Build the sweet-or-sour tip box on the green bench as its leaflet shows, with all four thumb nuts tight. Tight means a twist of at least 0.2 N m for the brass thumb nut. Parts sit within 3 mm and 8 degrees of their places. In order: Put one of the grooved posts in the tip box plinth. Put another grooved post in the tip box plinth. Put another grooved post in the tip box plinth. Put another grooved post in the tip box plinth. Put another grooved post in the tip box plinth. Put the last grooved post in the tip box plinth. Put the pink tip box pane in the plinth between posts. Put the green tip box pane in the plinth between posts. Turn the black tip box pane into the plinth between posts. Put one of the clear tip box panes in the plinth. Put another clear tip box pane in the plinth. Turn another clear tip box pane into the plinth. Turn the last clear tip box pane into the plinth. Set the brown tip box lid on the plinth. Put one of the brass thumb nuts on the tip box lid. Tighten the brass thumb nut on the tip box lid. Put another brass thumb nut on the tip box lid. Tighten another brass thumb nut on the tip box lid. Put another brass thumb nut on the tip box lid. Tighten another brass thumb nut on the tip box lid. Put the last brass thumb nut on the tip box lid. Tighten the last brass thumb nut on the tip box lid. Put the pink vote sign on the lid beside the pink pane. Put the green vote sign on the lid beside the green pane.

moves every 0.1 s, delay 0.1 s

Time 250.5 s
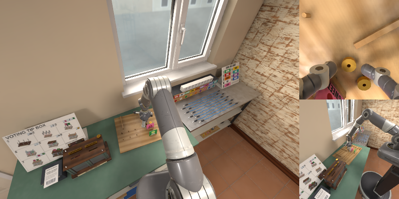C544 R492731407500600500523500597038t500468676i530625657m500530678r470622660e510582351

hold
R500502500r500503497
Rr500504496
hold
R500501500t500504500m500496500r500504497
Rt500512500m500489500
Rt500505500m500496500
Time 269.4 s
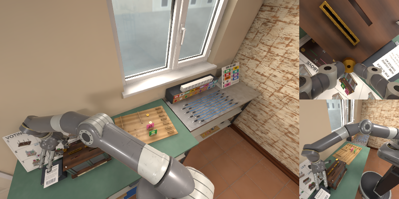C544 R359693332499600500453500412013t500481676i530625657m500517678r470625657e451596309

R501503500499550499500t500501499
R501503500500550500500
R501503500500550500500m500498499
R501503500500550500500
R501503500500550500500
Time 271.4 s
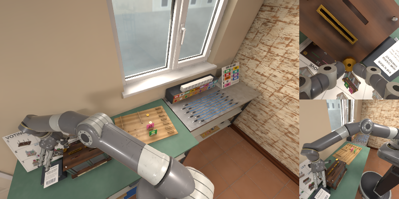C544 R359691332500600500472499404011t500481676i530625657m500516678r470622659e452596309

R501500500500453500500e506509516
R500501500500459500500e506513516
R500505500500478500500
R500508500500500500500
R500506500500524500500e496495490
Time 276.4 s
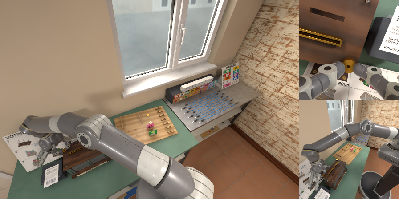C544 R359693332500600500418500443012t500481676i530625657m500517678r470622659e451596308

R501503500500550500500
R501503500499550500500
R501503500499550500500
R501500500500537499500
R501496500500516499500m500499501
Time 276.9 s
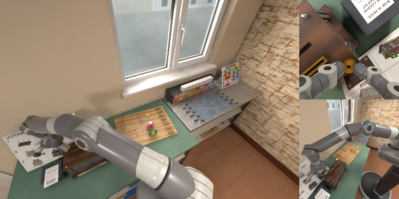C544 R359693332499600500409500542013t500481676i530625657m500517678r470622659e449595304

R501495500500490500500
R501496501500466500500m500498500
R500498501500454500500m500500499
R500500500500451500500m500500499
R500500500500450500500
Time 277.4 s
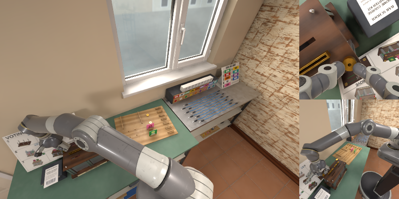C544 R359692332500600500400500507012t500481676i530625657m500516679r470622659e450595305

R501500500500450500500
R500500500500450500500
R500500500500451500500
R500500500500451500500
R500500500500452500500
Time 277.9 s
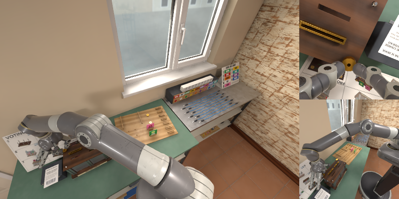C544 R359692332500600500438500421012t500481676i530625657m500516678r470622659e451596308

R500500500500452501500
R501500500500452501500e504502510
R501500500500453500500e506509515
R500501500500459500500e505513516
R499505501500478500500
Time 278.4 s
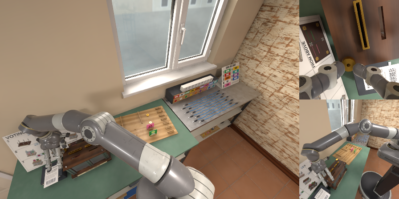C544 R359692332500600499527499404012t500481676i530625657m500516678r470622659e453598313

R500508500500500500500
R500505498500524500500e497495491
R500504500500542500500e494490484
R500504500500548500500t500501499m500502501
R500504500500549500500m500502502
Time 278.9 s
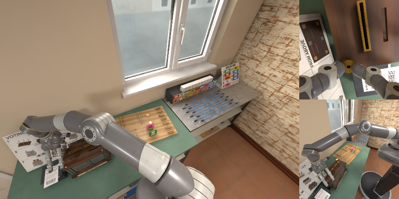C544 R359693332500600499514499401011t500481676i530625657m500515677r470622659e452598312

R500504501500550499500m500503502
R500504500500550499500
R500504500500550500500m500503502
R500504501500551500500
R500504501500551499500m500504503
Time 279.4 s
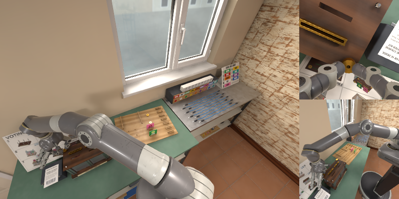C544 R359693332499600499421499438011t500481676i530625657m500515677r470622659e451596308

R500504501500551499500
R501504501500551499500m500505503
R501504501500551500500
R501504501500549500500
R501501501500533499500
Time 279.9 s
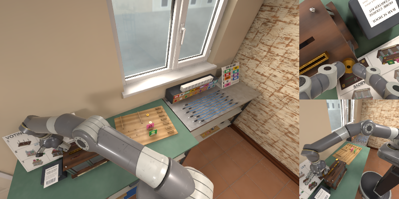C544 R359693332499600500405499530010t500481675i530625657m500515678r470622659e450595305

R501497501500512499500m500506502
R501496501500486500500m500505502
R501496500500463500500m500501500
R501499500500452500500m500497499
R500500500500450500500m500496498r500503497
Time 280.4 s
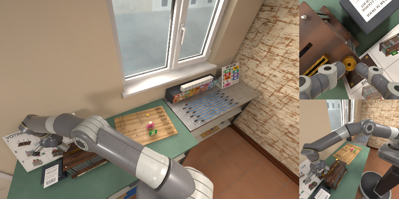C544 R359691332500600500401500512015t500481675i530625657m500520680r470622659e450595305

R500500500500451500500
R500499500500451500500
R500500500500451500500
R500500501501451500500r500504496
R500500500501451500500
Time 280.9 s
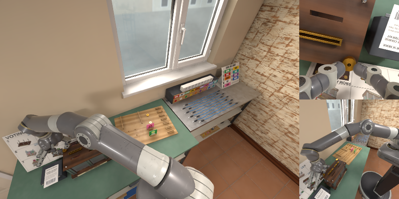C544 R359691332500600499427500432012t500481675i530625657m500517678r470622659e451596308

R500500499500451500500
R501500500500452500500
R501500500500453500500e505504511
R500500500500453500500e507511518
R500500501500462500500e506512516
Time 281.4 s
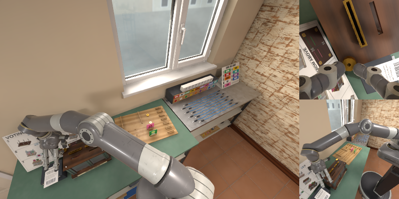C544 R359692332500600500522500402012t500481675i530625657m500517678r470622659e453598313

R500500501500482500500
hold
hold
hold
hold
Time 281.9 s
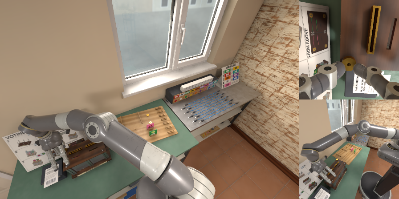C544 R359692332500600500546500411012t500481675i530625657m500517678r470622659e454600315

R500504500
R500508500500503500500
R501507500500520500500e496497493
R500504500500539500500e494491485
R499503500500547500500e495492486
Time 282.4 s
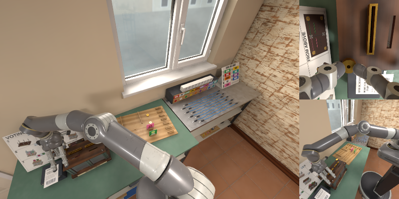C544 R359693332500600500533500406012t500481675i530625657m500516677r470622659e453600314

R499503500500548500500t500500501
R500503501500548500500
R500503501500549500500m500500501
R500503500500550500500m500500501
R500503500500551500500
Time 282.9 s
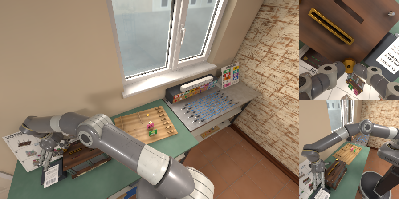C544 R359694332500600500445500416012t500481676i530625657m500517678r470622659e451597309

R501503501500551500500
R501503501500550500500
R501504500500550500500
R501504500499550500500
R501503500499549499500
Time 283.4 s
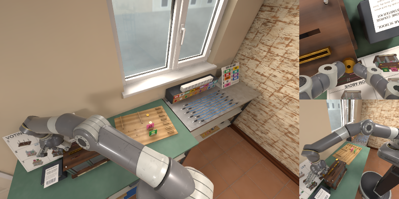C544 R359693332499600500400499508012t500481676i530625657m500517678r470622659e450595305

R501501500500536499500
R501496500500516500500t500499500
R501495500500491500500
R500497501500466500500
R500499500500453500500
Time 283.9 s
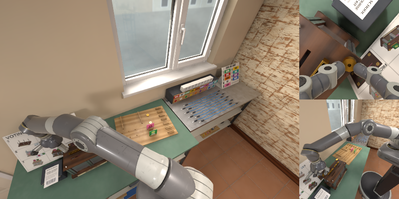C544 R359692332500600500409500542013t500481676i530625657m500517679r470622659e450594304

R500499500500451500500
R501499500500450500500t500501500
R501500500500450500500
R500500500500451500500
R500500500500451500500
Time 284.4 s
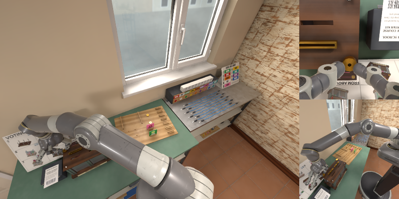C544 R359692332500600500418500442012t500481676i530625657m500517679r470622659e451596307

R500500500500450500500
R500500500500451500500
R500500500500452500500
R500500500500453501500e504503509
R501500500500453501500e507507517
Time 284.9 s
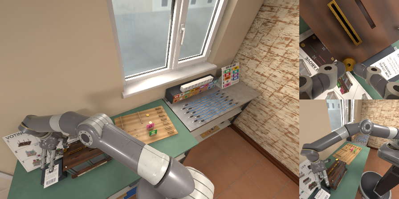C544 R359692332500600499500499400012t500482676i530625657m500517679r470622659e452597311

R501501500501459500500e507512518
R500505501500478500500
R499508500500500500500
R500506499500524500500e495495490
R500504500500542500500e493489482
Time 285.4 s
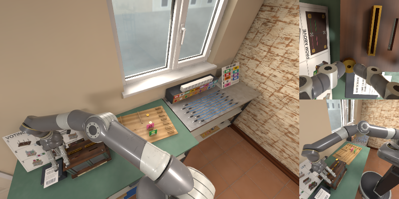C544 R359693332500600500543500410012t500482676i530625657m500517678r470622659e454601315

R499504500500548500500
R500503500500549500500
R501503501500550499500t500500499
R500503500500550499500
R500503500500550500500m500499500
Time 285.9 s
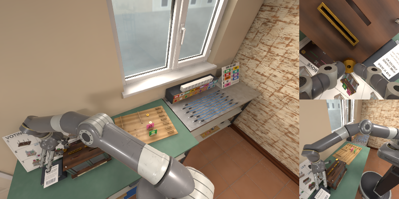C544 R359693332500600500450500413012t500481676i530625657m500517678r470622659e451597309

R501503500500551500500
R501503501500551500500
R500503501500551500500
R501503501500551500500
R501503501500550500500t500500501
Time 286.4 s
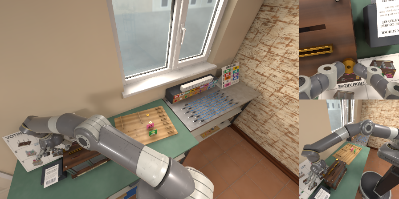C544 R359693332500600500402500483012t500481675i530625657m500517678r470622659e450596306

R501503500500549500500
R501499500500533499500
R501495500
R501495501500486500500
R501496501500463501500
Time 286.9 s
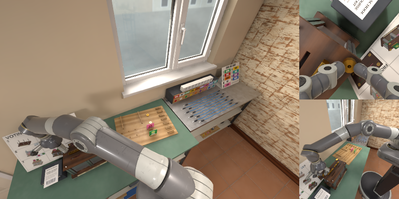C544 R359693332500600500412500548013t500481676i530625657m500517678r470622659e450595304

R500499500500452500500
R500500500500450500500
R500500500500451500500
R500499500500451500500
R500500500500450500500
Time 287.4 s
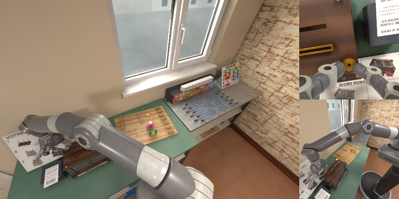C544 R359692332500600500406500465012t500481676i530625657m500517678r470622659e451595307

R500500500500450500500
R501500500500451500500
R501500500500452500500
R500500500500453500500
R500500500501453500500e503505510
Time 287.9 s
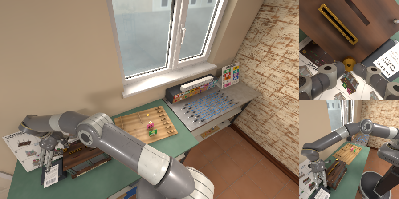C544 R359692332500600499476499403012t500481676i530625657m500517678r470622659e452596309

R500500500500453500500e507510516
R500500501500462500500e506512515
R500500500500481500500
hold
hold
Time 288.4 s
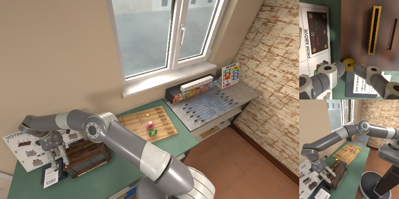C544 R359692332500600500546500411012t500481676i530625657m500517678r470622659e454600315

R501500501
hold
hold
R501500500
hold
hold
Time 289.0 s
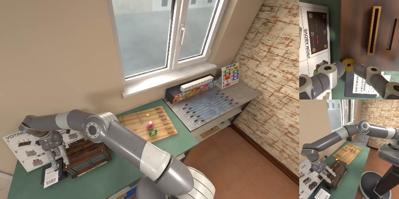C544 R360692333500600500546500411012t500481676i530625657m500517678r470622659e454600315

hold
R500505500
R501508500500503500500
R501507500500521500500e497496493
R500504501500539500500e494490484
R499504500500546500500t500500499e494493486
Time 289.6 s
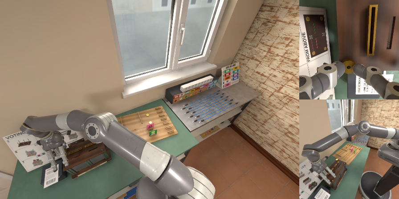C544 R359694332500600499533500406012t500481676i530625657m500516678r470622659e453600314

R499504501500548500500
R500504501500549500500t500501499m500501501
R500504501500549500500
R500504501500550499500
R500503501500550499500
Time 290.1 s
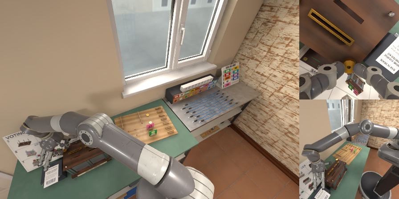C544 R359693332499600499445499417012t500481676i530625657m500516678r470622659e451597309

R500504501501550500500t500501500
R501504502501550500500
R501503502500550499500
R501504502500550499500
R501504501500550500500m500500501
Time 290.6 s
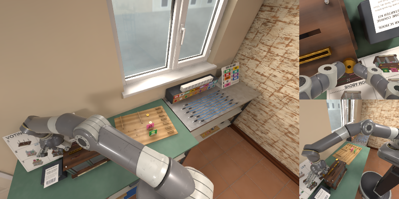C544 R359693333500600500400500498012t500482675i530625657m500517678r470622659e450596306

R502501501500537500500
R502496501500516499500
R501495501500490499500m500500501
R500497500500466500500
R500499500500454500500m500499499
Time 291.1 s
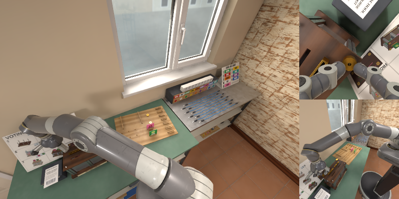C544 R360692333500600500409500541012t500482675i530625657m500517679r470622659e450594304

R500500499500451500500t500499500m500499499
R500499500500450500500
R501499500500450500500
R501500500500451500500
R500500500500451500500
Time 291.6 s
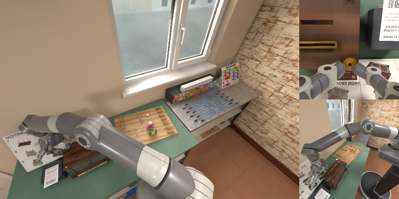C544 R360692332500600500418500442012t500481676i530625657m500516678r470622659e451595307

R500500500500451500500
R500500500500451500500
R500500500500452500500
R500500500500453500500e504505509
R501500500500453500500e508508516
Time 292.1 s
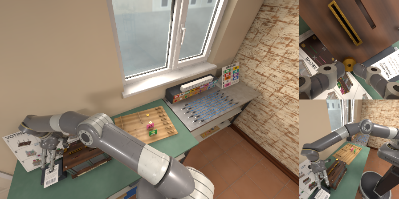C544 R359692333500600500490500400012t500481676i530625657m500516678r470622659e452596309

R501501501500459501500e507511519
R500506501500478500500
R499508500500500500500
R500506498500524500500e495495491
R500505500500542500500m500501501e494489484
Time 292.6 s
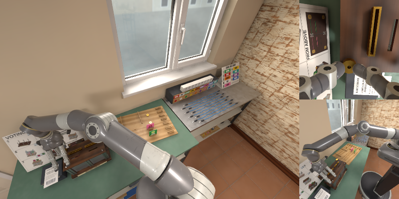C544 R359693333500600499538499408011t500481676i530625657m500515677r470622659e453600314

R499504501500548500500e494493487
R499504501500549500500m500502502
R500504501501549500500
R500504501501550499500m500502502
R500504501500551499500m500502502
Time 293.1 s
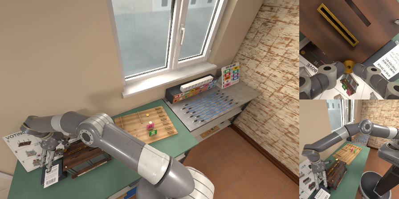C544 R359693332500600500450499413011t500481676i530625657m500515677r470622659e451597309

R500505502500551500500m500503502
R501505502500551500500
R501505502500551499500
R501505502500551499500m500503502
R501505502500551499500
